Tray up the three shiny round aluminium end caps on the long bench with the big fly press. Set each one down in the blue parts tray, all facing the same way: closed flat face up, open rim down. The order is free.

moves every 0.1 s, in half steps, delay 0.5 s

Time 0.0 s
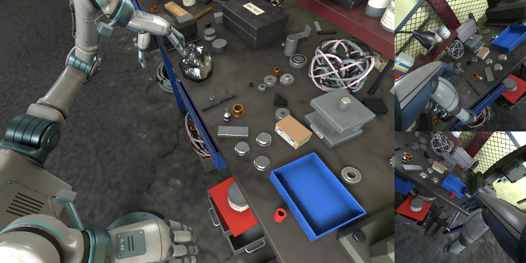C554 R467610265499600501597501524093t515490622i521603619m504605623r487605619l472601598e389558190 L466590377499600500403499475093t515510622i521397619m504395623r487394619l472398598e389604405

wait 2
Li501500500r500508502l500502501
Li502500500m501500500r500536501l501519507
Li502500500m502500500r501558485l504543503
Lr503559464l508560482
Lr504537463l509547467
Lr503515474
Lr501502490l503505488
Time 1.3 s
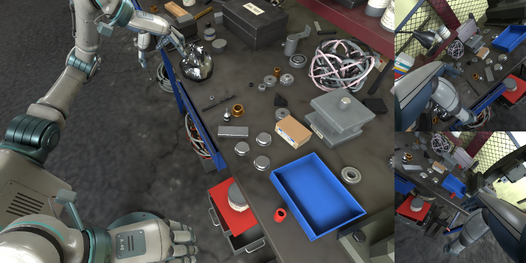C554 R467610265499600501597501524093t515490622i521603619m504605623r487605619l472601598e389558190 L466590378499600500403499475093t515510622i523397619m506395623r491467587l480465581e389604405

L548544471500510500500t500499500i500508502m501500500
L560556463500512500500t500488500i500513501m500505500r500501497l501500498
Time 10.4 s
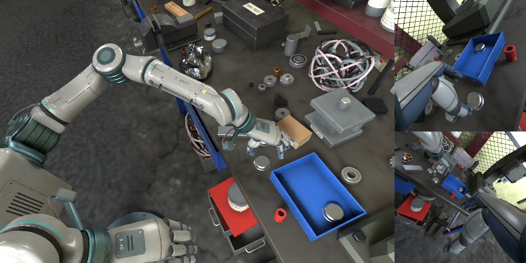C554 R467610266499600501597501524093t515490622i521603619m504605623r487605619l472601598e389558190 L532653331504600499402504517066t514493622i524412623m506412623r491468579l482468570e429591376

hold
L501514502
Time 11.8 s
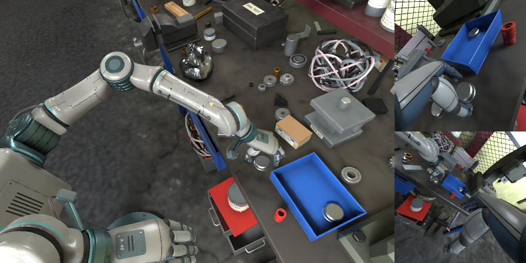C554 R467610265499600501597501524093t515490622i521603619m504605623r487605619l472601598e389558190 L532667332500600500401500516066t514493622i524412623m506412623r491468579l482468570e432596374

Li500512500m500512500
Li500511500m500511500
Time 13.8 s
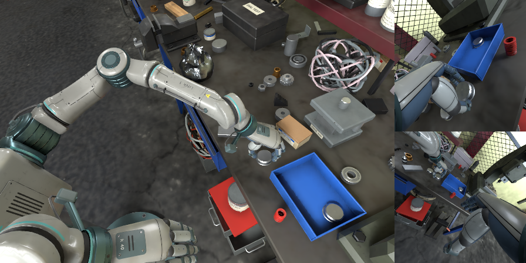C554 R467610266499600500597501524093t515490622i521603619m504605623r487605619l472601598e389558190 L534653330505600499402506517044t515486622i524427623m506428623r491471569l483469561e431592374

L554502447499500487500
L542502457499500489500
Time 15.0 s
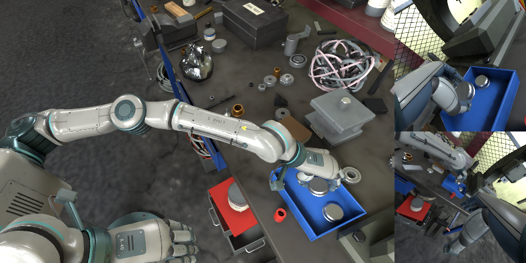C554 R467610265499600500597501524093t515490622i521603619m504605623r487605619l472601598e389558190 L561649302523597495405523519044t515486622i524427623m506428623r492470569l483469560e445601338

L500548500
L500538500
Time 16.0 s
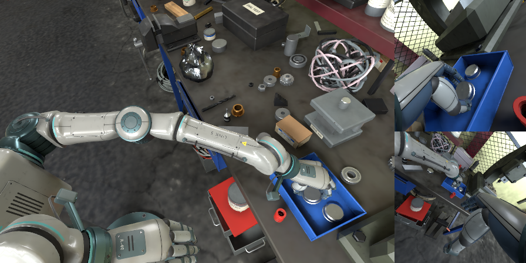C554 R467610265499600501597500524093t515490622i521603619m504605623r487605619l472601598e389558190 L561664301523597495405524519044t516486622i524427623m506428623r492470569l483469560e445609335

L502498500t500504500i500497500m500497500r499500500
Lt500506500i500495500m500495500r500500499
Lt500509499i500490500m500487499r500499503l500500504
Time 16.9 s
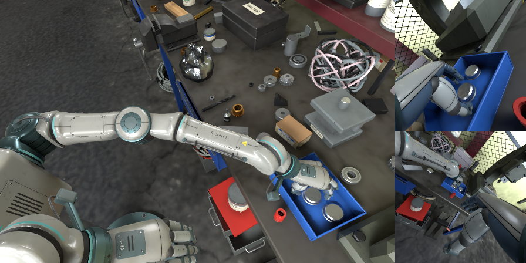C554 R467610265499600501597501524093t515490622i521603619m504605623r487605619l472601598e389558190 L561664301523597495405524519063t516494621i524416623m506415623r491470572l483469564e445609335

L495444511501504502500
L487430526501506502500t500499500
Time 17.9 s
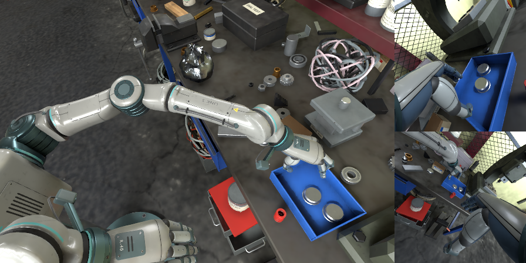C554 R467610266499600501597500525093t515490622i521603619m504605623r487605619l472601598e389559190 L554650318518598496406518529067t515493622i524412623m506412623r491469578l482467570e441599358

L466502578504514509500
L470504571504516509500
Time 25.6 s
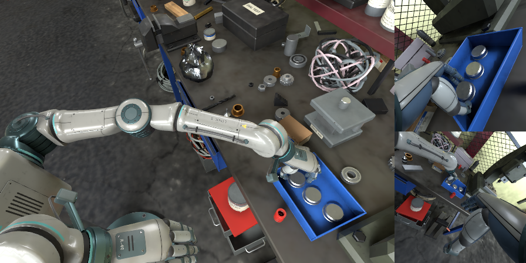C554 R467610265499600501597501524093t515490622i521603619m504605623r487605619l472601598e389558190 L555666315504600500401504512059t515492622i524417624m506418623r492471571l483469562e445608340

L500442500t500498500l500499502
L498422500
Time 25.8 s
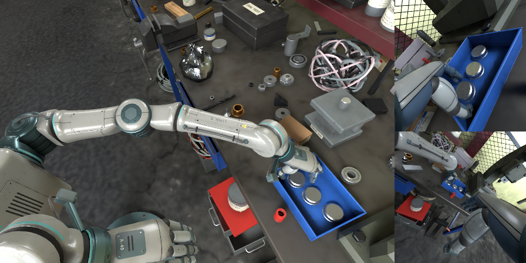C554 R467610265499600501597501524093t515490622i521603619m504605623r487605619l472601598e389558190 L555666315504600500401504512068t515497622i524413623m506414623r492469574l482469566e445608340

L483410502
L464408504e478436565
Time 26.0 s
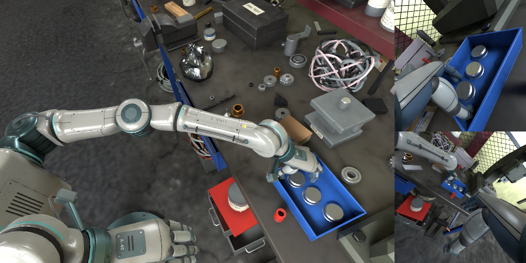C554 R467610265499600501597501524093t515490622i521603619m504605623r487605619l472601598e389558190 L555665315504600500401504512066t515495622i524413623m506414623r492469576l482468568e445607340

L445420507e470440581
L435442505e462446577
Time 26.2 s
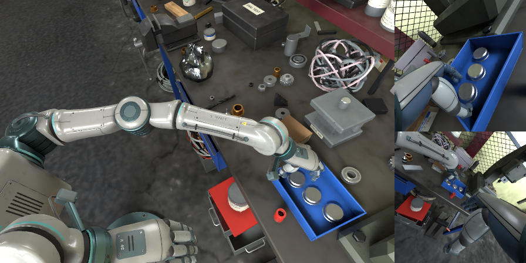C554 R467610265499600501597501524093t515490622i521603619m504605623r487605619l472601598e389558190 L555660315504600500401504512063t515492622i523413623m506414623r492469577l482468569e445604341

L439456504e461456565
L450468502
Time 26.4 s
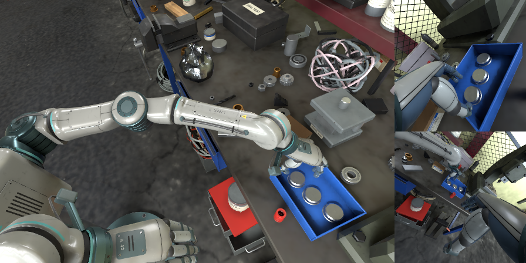C554 R467610265499600501597501524093t515490622i521603619m504605623r487605619l472601598e389558190 L554651315504600500401504512063t515491622i523413623m506414623r492469578l482468570e444598344

L467480502
L481488503
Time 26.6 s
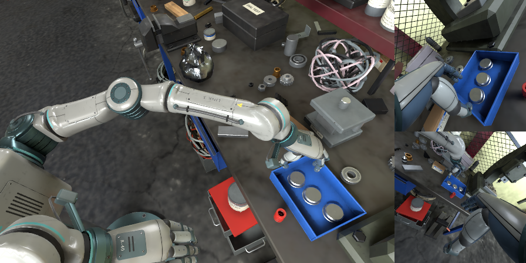C554 R467611265499600501597501524093t515490622i521603619m504605623r487605619l472601598e389558190 L550641315504600500401504511063t515491622i523413623m506414623r492469578l482468570e441591353

L492494500
L498498500500500500500
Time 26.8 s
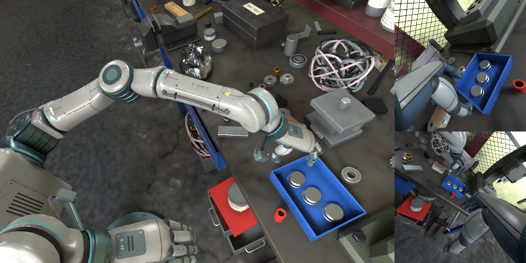C554 R467610266499600501597501524093t515490622i521603619m504605623r487605619l472601598e389558190 L543636316505600500401505511063t515491622i523413623m506414623r492469578l482468570e437586361

hold
hold
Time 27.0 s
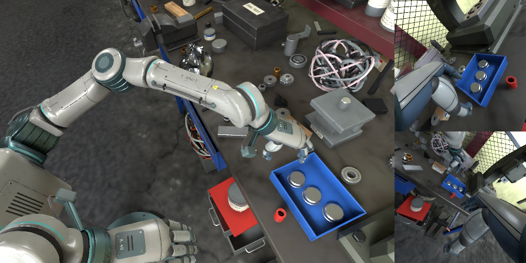C554 R467610265499600501597501524093t515490622i521603619m504605623r487605619l472601598e389558190 L538633317504600500401504511063t515491622i523413623m506414623r492469578l482468570e434584364

hold
hold
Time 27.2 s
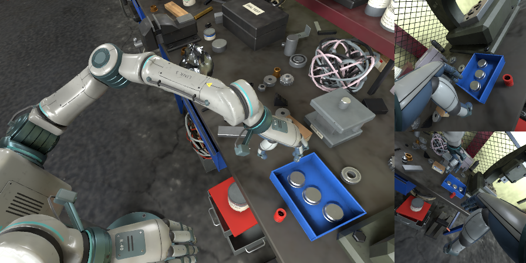C554 R467610265499600501597501524093t515490622i521603619m504605623r487605619l472601598e389558190 L536631317504600500401504511063t515491622i523413623m506414623r492469578l482468570e434583365

hold
hold
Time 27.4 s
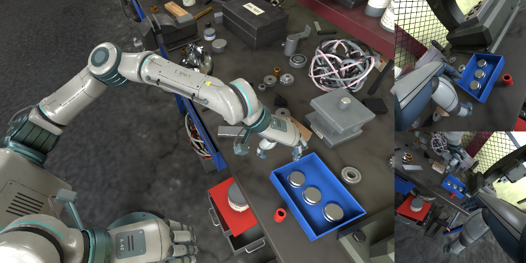C554 R467610265499600501597501524093t515490622i521603619m504605623r487605619l472601598e389558190 L536631317504600500401504511063t515491622i523413623m506414623r492469578l482468570e434583365

hold
hold
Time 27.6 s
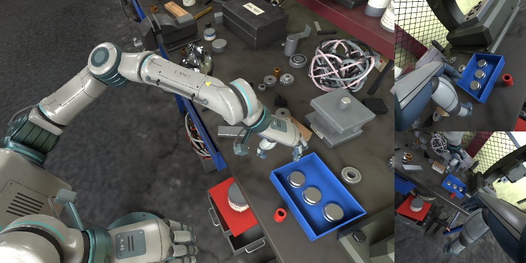C554 R467610265499600501597501524093t515490622i521603619m504605623r487605619l472601598e389558190 L536631317504600500401504511063t515491622i523413623m506414623r492469578l482468570e434583365

hold
hold
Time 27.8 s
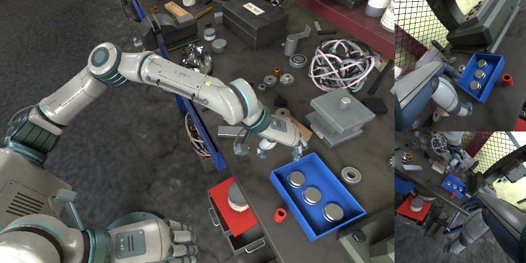C554 R467610265499600501597501524093t515490622i521603619m504605623r487605619l472601598e389558190 L536631317504600500401504511063t515491622i523413623m506414623r492469578l482468570e434583365

hold
hold
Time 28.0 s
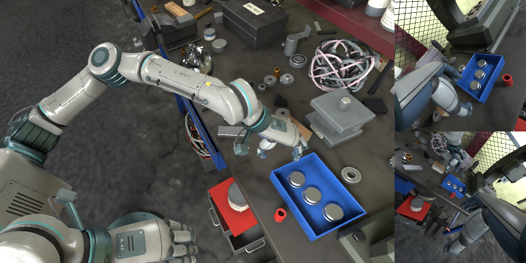C554 R467610265499600501597501524093t515490622i521603619m504605623r487605619l472601598e389558190 L536631317504600500401504511063t515491622i523413623m506414623r492469578l482468570e434583365

hold
hold
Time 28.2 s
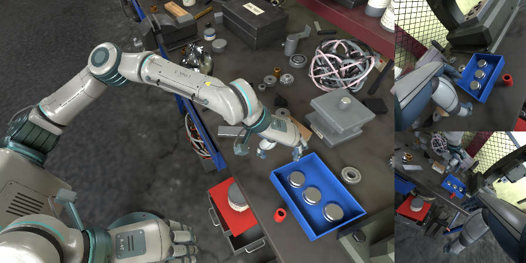C554 R467610265499600501597501524093t515490622i521603619m504605623r487605619l472601598e389558190 L536631317504600500401504511063t515491622i523413623m506414623r492469578l482468570e434583365

done
